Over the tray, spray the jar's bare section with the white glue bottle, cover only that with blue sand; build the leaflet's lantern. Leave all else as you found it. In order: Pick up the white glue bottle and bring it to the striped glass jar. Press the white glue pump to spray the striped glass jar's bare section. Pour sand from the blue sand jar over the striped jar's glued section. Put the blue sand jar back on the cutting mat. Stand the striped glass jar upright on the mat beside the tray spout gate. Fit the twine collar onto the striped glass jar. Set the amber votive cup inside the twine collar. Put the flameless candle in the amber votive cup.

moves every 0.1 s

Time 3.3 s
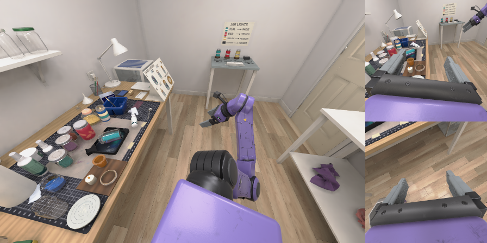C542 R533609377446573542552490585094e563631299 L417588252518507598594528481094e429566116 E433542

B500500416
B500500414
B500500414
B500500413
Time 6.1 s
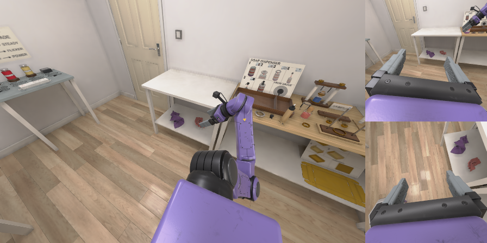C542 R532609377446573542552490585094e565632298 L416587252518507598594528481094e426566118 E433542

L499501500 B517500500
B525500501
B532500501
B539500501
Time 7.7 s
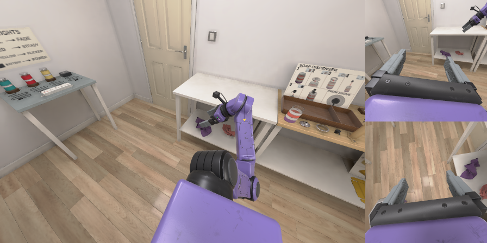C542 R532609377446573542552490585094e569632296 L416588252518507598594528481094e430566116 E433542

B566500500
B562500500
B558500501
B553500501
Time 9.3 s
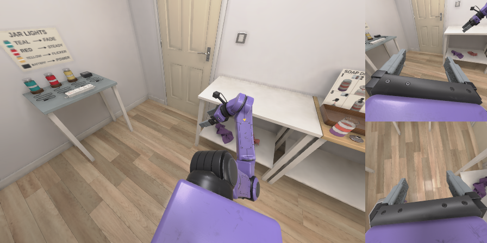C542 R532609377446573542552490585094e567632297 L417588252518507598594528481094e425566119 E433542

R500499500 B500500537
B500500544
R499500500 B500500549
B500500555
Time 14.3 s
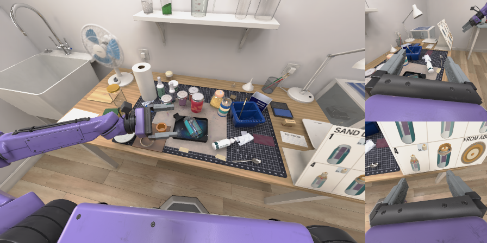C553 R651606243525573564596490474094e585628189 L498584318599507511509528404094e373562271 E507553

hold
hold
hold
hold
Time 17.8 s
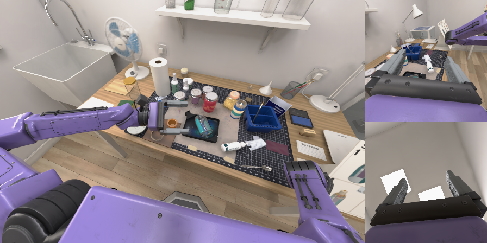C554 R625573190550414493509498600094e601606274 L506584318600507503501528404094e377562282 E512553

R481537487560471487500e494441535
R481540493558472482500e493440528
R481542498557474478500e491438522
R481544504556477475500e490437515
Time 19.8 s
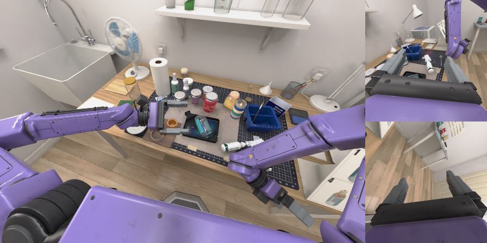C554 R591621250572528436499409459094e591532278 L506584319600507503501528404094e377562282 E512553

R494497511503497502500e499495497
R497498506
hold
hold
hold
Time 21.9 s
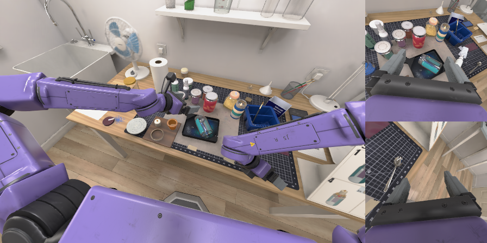C554 R582620277573563474525440424084e593523268 L509593348563555555566500425094e397538297 E512553

R492502520510500506500 L500511518492483510500
R492502520510501506500 L500511518492483510500
R492503521510501506500 L500511517492483509500
R492503521510501507497 L500510516492483508500
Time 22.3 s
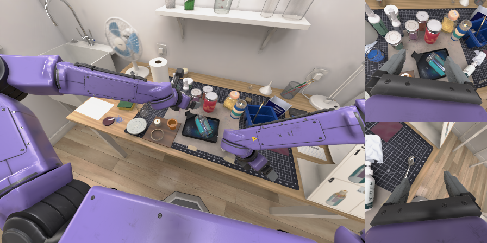C554 R579621285568571483528453416083e595524267 L509598355542568560581502441094e411530301 E512553

R492503520509502507500 L499510515492482508500
R492503521509502507500 L499510514492482507500
R492504521508503507500 L499510513492482507500
R491504521508503508497 L499510513492482506500
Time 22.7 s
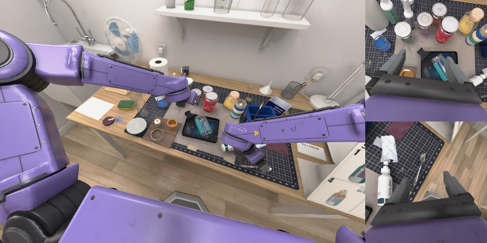C554 R575622292561579490529466411080e599526267 L509601361521577560592505461094e423527304 E512553

R491504521508503508500 L499510512492482505500
R491505521508503508500 L500510511492482505500
R491505522508504507500 L500509510492481504500
R491506522508504507497 L500509510492481503500
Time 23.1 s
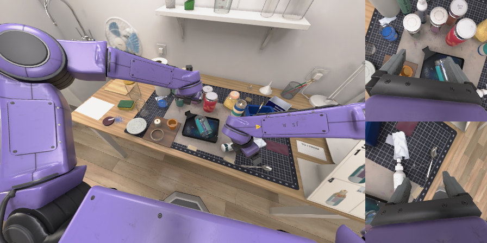C554 R572624301552585495528478407077e602529267 L509605365502584554598508484094e435527307 E512553

R490506524508505508500 L499509509492481502500
R490507524508505508500 L499509509491481502500
R490507524508505507500 L500509508491481502500
R490508525508505507496 L501509508492481502500
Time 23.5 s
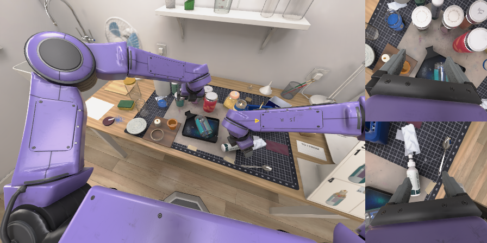C554 R569626310544590501523490403074e603533269 L509609369487590542599511508094e445531310 E512553

R489509526507505507500 L500509507492481501500
R490509525507505507500 L500508506492482500500
R493506517 L500505504495488500500
R497502508502502502500 L500502501498495500500
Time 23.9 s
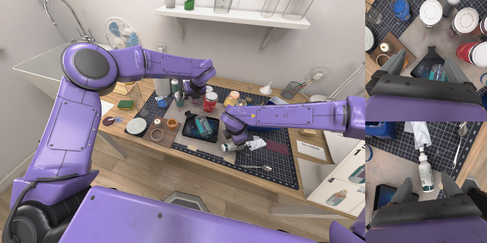C554 R565630318537593506517500402070e604537272 L509612371478593529595513529094e453536312 E512553

R499500501
hold
hold
R500515500
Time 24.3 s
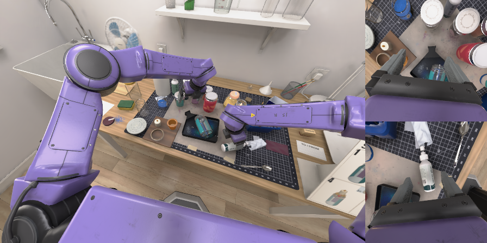C553 R565630319537593506517500401070e604537272 L509612371478593529595513529094e453536312 E512553

R500530500e495512512
R501541499
R501539499
R500531499
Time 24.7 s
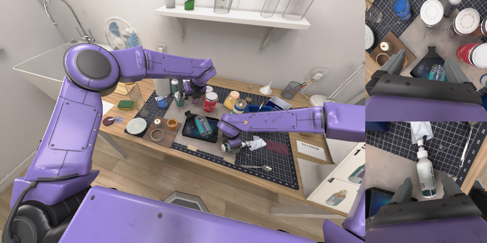C554 R565643319537593506517499401070e602543277 L509612371478593529595513529094e453536312 E512553

R500521500501499500500
R500511500
R500505499
hold
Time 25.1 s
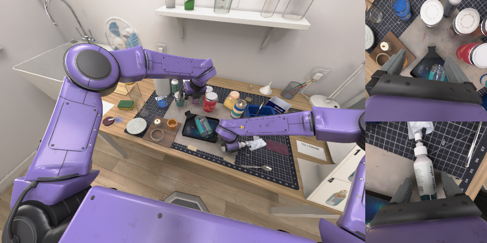C554 R565648319537593507517500402070e601546279 L509612371478593529595513529094e453536312 E512553

hold
R500500500
R500500500500500500474
hold
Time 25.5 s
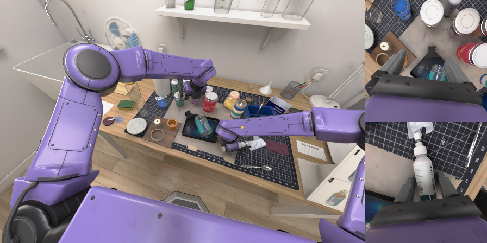C554 R565649319537593507517500402045e601547279 L509612371478593529595513529094e453536312 E512553

R500500500
hold
R500494500500500500482
R500484500
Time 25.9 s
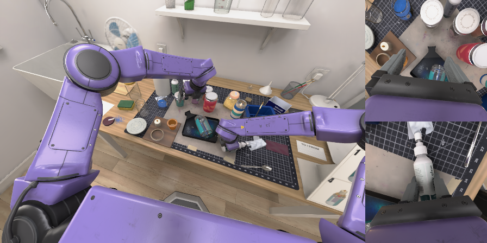C554 R565647319537593507517500402037e601546279 L509612371478593529595513529094e453536312 E512553

R501472500500499500500
R504464500500496499500
R510464500501492498500
R517470500501486497500
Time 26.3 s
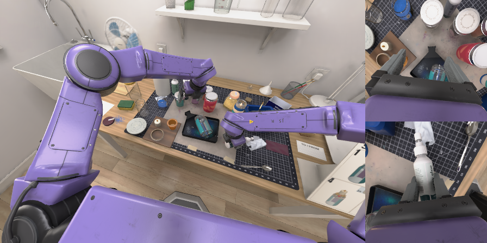C554 R568635319537592510524501403037e604539274 L509612371478593529595513529094e453536312 E512553

R522476500501482497500
R524479500502480497500
R524480500502480496500 L507504493
R524481499502480496500 L520512481
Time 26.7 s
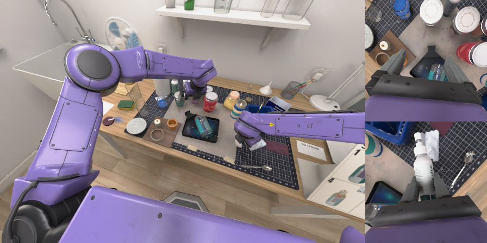C554 R576627319537590522549501413037e611534262 L510613369478593529595513529094e453536312 E512553

R523481499501479496500 L532520469
R524481499501479496500 L538524463
R524480500502479496500 L541525461e530508495
R524480500502480497500 L541526460e533510493
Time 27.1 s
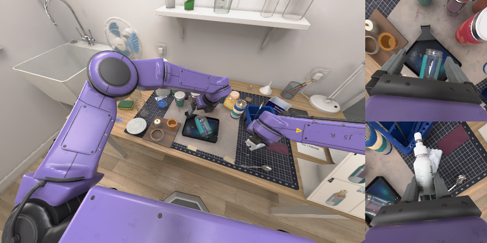C554 R585620318533588534571500430037e618533248 L524622356478593529595514529094e462539311 E512553

R518484499501484497500 L533520468
R509491500501491498500 L518511482
L505503495
hold
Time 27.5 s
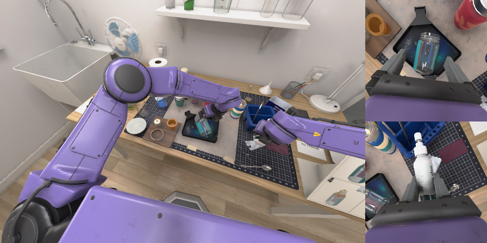C554 R589617319531587538579499438037e622534240 L531626349478593529595513529094e469542309 E512553

hold
R500500499
L501500499
hold
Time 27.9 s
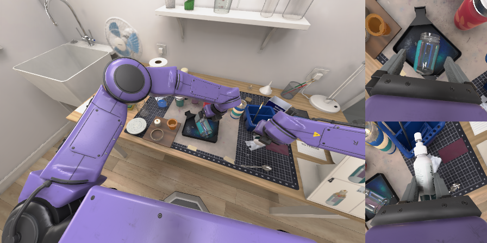C553 R589617318531587538578499438037e622534240 L531626349478593529595513529094e469542310 E512553

R500499499 L500500500
hold
hold
hold
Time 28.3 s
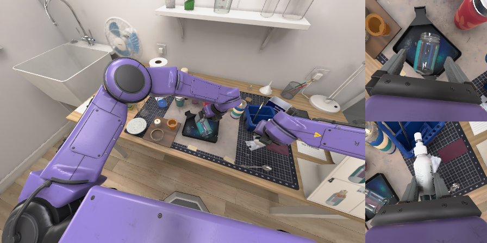C554 R589617318531587538578499438037e622534239 L531626349478593529595513529094e470542310 E512553

R500500500500496500500 L499514500500501499500
R499499501500492499500 L498530499500502499500
R499499501501490498500 L497540499
R499499501501490498500 L498539499501502500500
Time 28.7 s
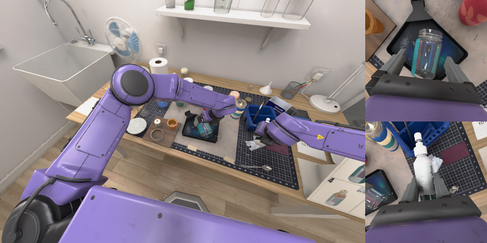C554 R589616318528587541584498446037e623535237 L530637349479593529595513527094e470546311 E512553

R500499501501489498500 L498531499
R500499501501489499500e503502490 L498521499500501499500
R499499500501489498500 L499511499
R499498500501490498500 L499505500500500499480
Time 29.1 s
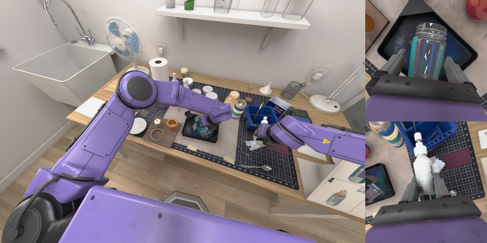C554 R589616319524585546591497458037e624536234 L530644349480593530596512526089e470551313 E512553

R499498501501490498500
R500499501501490499500 L500500500500500500486
R499499501501489499500e509515489 L500498500
R499499500501489498500e511521489 L500496500
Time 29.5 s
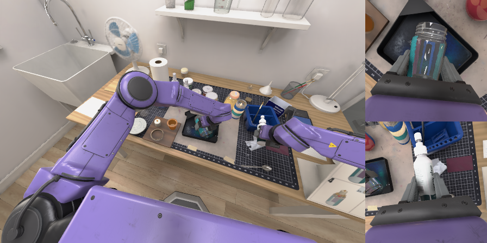C554 R589616319519585550596496471037e626539230 L530644349480593530596512526071e471551313 E512553

R499499500501489498500e512524489 L500494501501501496500
R499499500501490498500e511525490 L499494501502501492500
R499499500501490499500e510526489 L498496503504502486500
R498499500501490498500e509526489 L498498504505502483500
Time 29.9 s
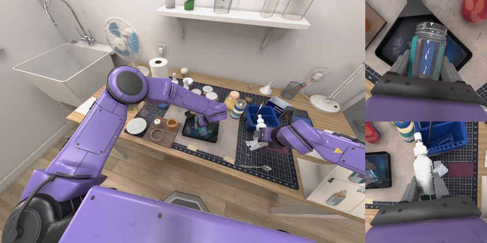C554 R588616319513584553599494485037e630548226 L529643350492594534597499525071e465549314 E512553

R499498500501490498500e508526489 L498500503504502483500
R499499501501489498500e507527490 L499502501503502486500
R499499501501489499500 L499503501502502492500
R499500500501490499500e504524491 L500505500501501496507
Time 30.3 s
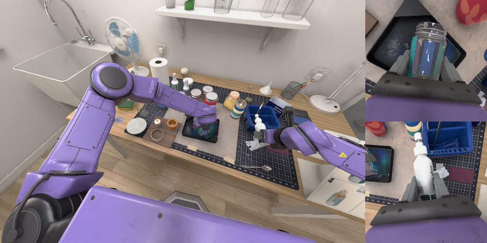C554 R588616319508583556600492499037e633558222 L529644351508593537596483522071e455548317 E512553

R499498500501490499500
R500499500501490498500e502521492 L500501499500500500517
R499498500501489498500 L499496498
R499500500501489498500 L499489495
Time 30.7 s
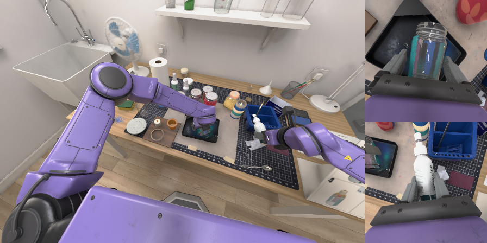C554 R588615319502582557599490512037e634565219 L529643350508592537596482522088e454548317 E512553

R499499500501489499500 L498476491
R499499500501490499500 L497466487499501499493
R499498499501490498500 L497464488498504496500
R499498500501490498500 L497469492497507493485
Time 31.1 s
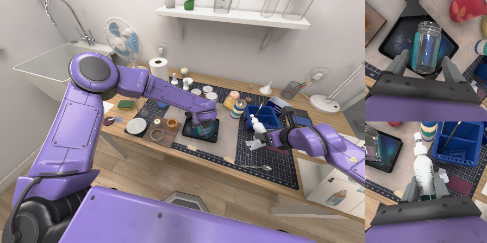C553 R587615320496581558596487526037e634570217 L528632346512593536596480519071e449542316 E512553

R498499500501489498500 L497477498495510489500e464496500
R499499500501489499500 L498483502494512487491
R499499500501490499500 L498486503493513485500
R499499500501490498500 L498486503493514485490
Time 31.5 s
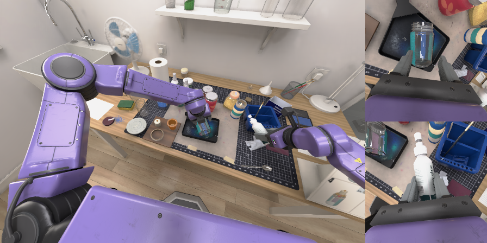C554 R587615320489581558591485538037e634574214 L528625346533591525593465507052e435543316 E512553

R499499500501490498500 L498485503493514485500
R498499500500489498500 L498485503493514485491
R496500501500489499500 L497485503493514485500
R493500502501489498500 L497485503494513485490
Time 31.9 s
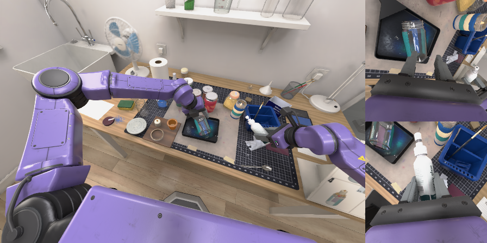C554 R586614320483581556584483551037e634575214 L527619347553584509585447494033e422551317 E512553

R489500504501489498500 L497485503494513485500
R484500505501488498500 L497485502494514485491
R478501508501487498500 L497484503493514485500
R474502510501487499500 L496484502493514485490
